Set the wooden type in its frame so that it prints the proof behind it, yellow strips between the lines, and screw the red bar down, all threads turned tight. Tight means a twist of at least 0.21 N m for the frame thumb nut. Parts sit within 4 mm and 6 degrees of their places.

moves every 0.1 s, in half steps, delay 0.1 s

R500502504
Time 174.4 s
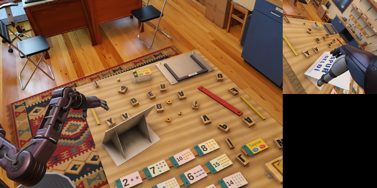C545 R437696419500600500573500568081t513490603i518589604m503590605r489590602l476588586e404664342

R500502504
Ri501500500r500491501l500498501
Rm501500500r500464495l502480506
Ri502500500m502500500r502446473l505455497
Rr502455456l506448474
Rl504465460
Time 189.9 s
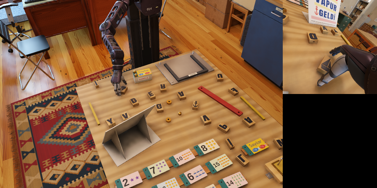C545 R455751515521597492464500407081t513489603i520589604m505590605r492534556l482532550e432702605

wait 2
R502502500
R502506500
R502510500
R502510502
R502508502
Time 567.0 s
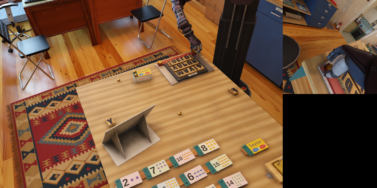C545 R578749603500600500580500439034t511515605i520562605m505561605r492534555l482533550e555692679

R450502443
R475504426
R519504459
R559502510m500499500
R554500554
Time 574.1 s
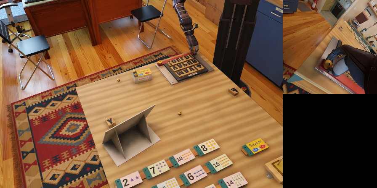C545 R574749599500600500537500407016t503525603i520553604m510555605r491536547l482535543e556691684

Rt517530487i497488495m494482491
R504496502t507511498i499496499m497494498
R504490502t500499500i500501500m501501500
R504480502t501497500i500503500m503503500
R504454502t501495500i500505500m502504500
R502432502t505482501i501518501m501516500r500499503l500500502
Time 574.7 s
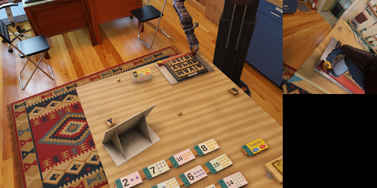C545 R575746600500600500537500407020t503523603i520555604m510558605r491536547l482535543e555690685

R507416508t507479501i501520501m499518500l500499503
R513414515t508484501m499513500r500498506l501498505
R518432521i499507500m496506500r500500504l500499503
R518454523t503498500r500500503
R516464521t502500500m497501500r500500502l500500501
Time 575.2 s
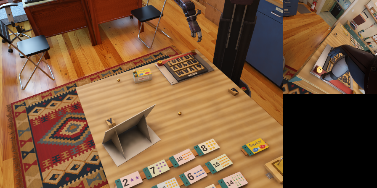C545 R577725604500600500537500407060t511503604i521575605m508575605r491534552l482533547e549674687

R515466519l501500501
R521466519m499500500r500500502e479330459
R522468521l500500501e489336457
R515480513r500500501l500500501
R506492504l500500501
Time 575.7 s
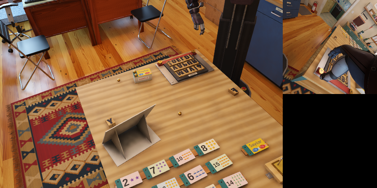C545 R582715609500600500537500407060t512503604i520575605m506576605r491534555l482533549e545643683

Rr500499501
Rl501500501
hold
hold
hold
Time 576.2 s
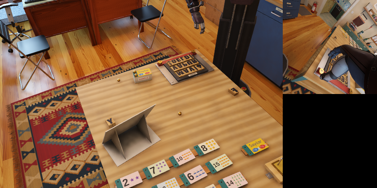C545 R582715610500600500537500407060t512503604i520575605m505576605r491534556l482533550e545640683

R504504496
hold
hold
R502502498
hold
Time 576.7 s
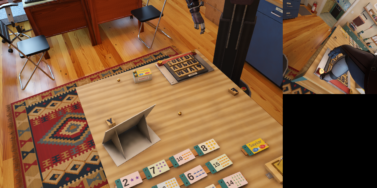C545 R582715610500600500537500407060t512503604i520575605m505576605r491534556l482533550e545641683

hold
hold
hold
hold
hold
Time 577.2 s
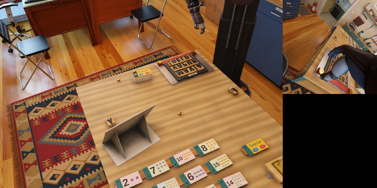C545 R582715610500600500537500407060t512503604i520575605m505576605r491534556l482533550e545641683

hold
hold
hold
hold
hold
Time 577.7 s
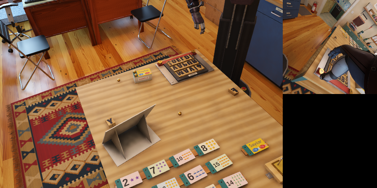C545 R582715610500600500537500407060t512503604i520575605m505576605r491534556l482533550e545641683

done
